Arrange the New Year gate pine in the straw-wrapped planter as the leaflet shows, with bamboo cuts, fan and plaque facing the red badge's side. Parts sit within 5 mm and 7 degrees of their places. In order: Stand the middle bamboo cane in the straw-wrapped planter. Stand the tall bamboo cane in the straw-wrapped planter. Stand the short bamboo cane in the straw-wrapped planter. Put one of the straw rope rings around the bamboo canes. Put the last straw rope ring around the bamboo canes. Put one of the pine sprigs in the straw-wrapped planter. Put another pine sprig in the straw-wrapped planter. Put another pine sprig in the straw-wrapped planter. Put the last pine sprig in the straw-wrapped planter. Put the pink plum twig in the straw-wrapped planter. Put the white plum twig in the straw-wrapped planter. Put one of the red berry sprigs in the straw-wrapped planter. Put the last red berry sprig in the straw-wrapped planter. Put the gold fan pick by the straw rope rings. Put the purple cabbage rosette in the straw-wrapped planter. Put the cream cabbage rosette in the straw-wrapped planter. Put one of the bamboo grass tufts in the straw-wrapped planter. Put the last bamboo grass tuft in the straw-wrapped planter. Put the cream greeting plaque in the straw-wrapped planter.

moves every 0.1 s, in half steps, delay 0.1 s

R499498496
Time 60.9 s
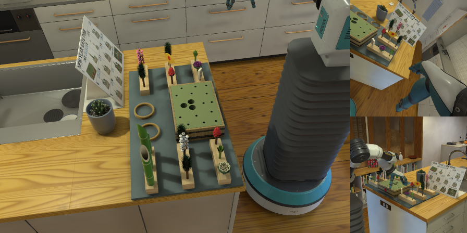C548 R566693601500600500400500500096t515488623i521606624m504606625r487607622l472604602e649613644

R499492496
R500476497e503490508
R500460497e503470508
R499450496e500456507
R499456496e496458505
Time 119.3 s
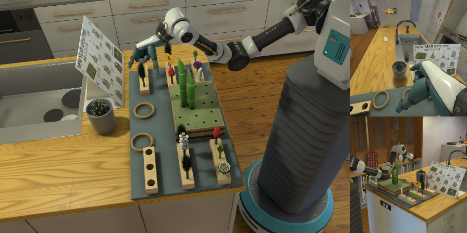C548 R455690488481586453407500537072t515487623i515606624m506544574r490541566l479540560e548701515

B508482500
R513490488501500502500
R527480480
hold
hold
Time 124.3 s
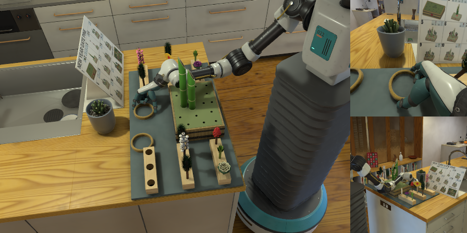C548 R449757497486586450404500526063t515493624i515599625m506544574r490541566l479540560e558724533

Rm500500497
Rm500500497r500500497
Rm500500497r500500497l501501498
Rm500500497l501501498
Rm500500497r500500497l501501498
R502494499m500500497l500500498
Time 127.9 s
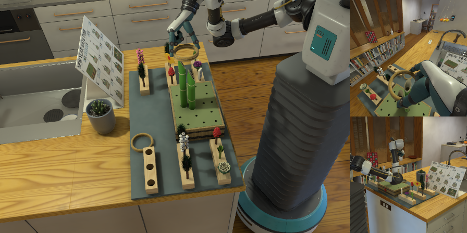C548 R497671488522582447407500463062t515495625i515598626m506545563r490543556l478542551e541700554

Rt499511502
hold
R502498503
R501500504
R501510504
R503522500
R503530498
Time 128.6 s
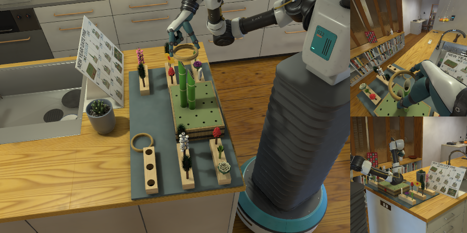C548 R497672489522582447407500463063t514494625i515598626m506545563r490543556l478542551e542700557

R503532498
R506532498
R509532498t501513502
R510534500
R510534500
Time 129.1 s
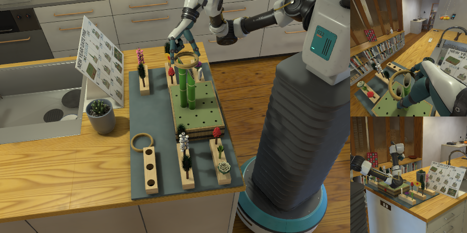C548 R498681489522582447407500463063t514494625i515598626m506545563r490543556l478542551e546704562

R507542500
R503550498
R502554496
R502554496
R503554498
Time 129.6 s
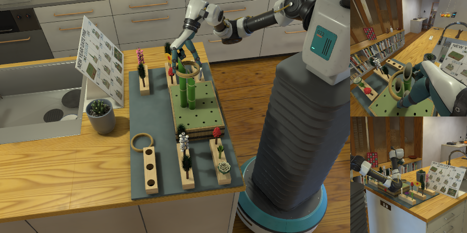C548 R498693489522582447407500463062t515495625i515598626m506545563r490543556l478542551e553708568

R503558498
R502564499
R502570499
R502574499
R502578499
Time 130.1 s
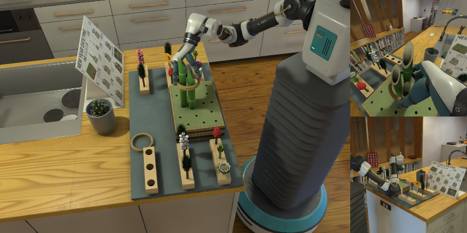C548 R498709489522582447407500463062t515495625i515598626m506545563r490543556l478542551e560714571

R503576498
R502576496
R500576497
R502574499
R502550499
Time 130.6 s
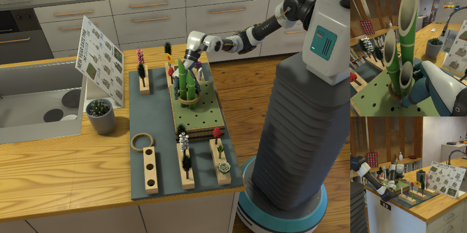C548 R498729489522582447407500463062t515495625i515598626m506545563r490543556l478542551e570723569

R502528499
R502512499
R503510498t501509501i500491501
Rt500503501i500497501
R502500499t500499500i500501500
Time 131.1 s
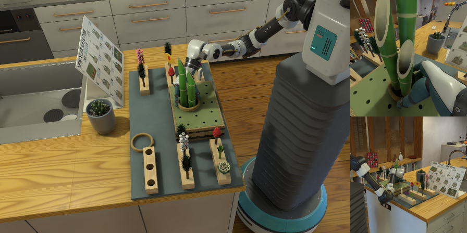C548 R498738489522582447407500463061t515495625i515598626m506545563r490543556l478542551e574726567

R502498499t499497500i500503500
Rt499496499i500504499
Rt499495498i500505498m500499505r500500503l500500503
Rt500496499i500505499m500499506r500499504l500499503
Rm500500506r500498507l501498506
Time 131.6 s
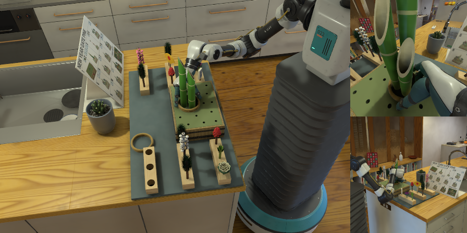C548 R499738489522582447407500463069t514490624i515603625m506544563r490543557l478542551e574727567

Rm500500506r500499504
Rm500500506r500501504l500500503
Rr500500502l500500502
Rr500500502l500500502
hold
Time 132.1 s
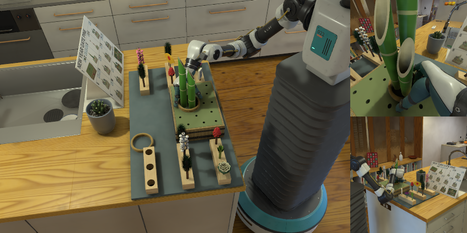C548 R499738489522582447407500463072t515487623i515604624m506544574r490541564l478540558e574727567

Rr500499501
Rr500499501l500499501
hold
Rr500500501
hold
R500498497
R500500497
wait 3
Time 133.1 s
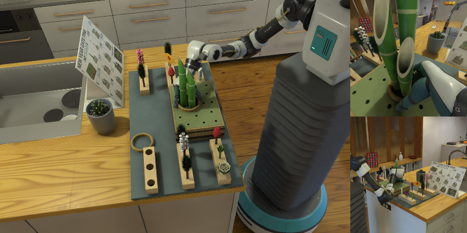C548 R498739489522582447407500463072t515487623i515604624m506544574r490540566l478539560e574727566

R497472510
R493444520
R484424529503500500500
R477420527506500501500
R459412522511504504500
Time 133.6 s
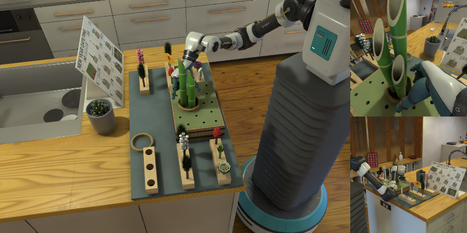C548 R496728494521583448407500463072t515487623i515604624m506544574r490540566l478539560e570720573

R443408514518506507500
R430412499524510509500
R424420481530514510500
R423432460532518509500
R427446442532522509500
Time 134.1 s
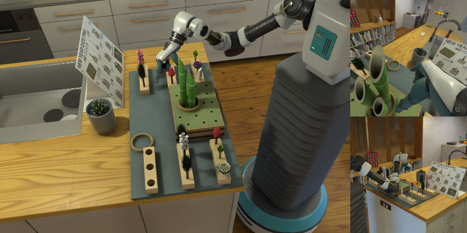C548 R479708495512592462404500471072t515487623i515604624m506544574r490540566l478539560e553715556

R437466425529528506500
R445482412526532505500
R452502401520534503500
R460522398514536502500
R466544401505536504500
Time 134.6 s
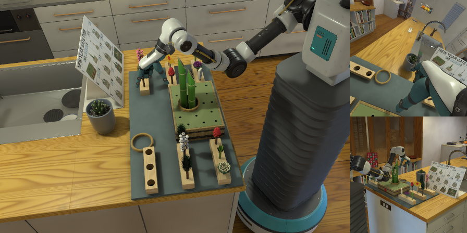C548 R463703476502598479400502496072t515487623i515604624m506544574r490540566l478539560e547706509

R473560406496536505500
R477576418488534504500
R481588430482532506500
R482600446476528508500
R485608459473526510500
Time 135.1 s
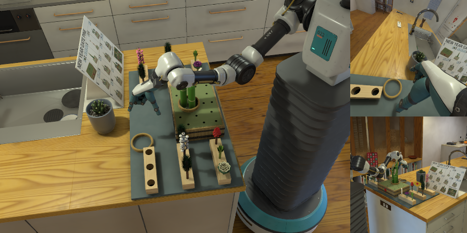C548 R456720455494596473403501525072t515487623i515604624m506544574r490540566l478539560e552701493

R483612477471522511500
R484608489471516511500
R488592501477510509500
R494568505485506506500
R500538503
